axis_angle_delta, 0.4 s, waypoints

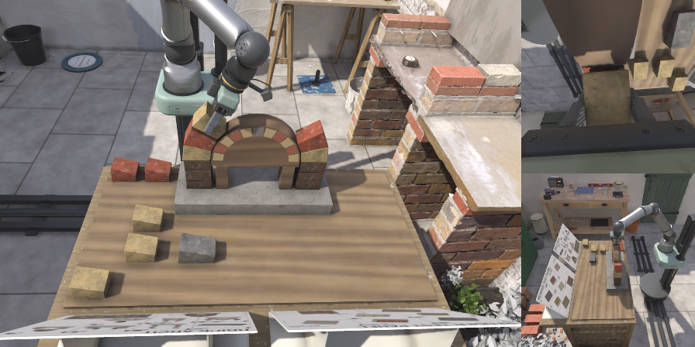R 576 133 288, -1 -45 -89, 100 -1 0, 56. Base. Camera 1344 181 858, -71 9 -70, 6 100 7

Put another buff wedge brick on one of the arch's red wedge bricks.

position: 0.0 0.0 -0.8; rotation: 0.88 0.48 0.03 0.2; gripper: 4.6
base: 0.0 0.0 0.0
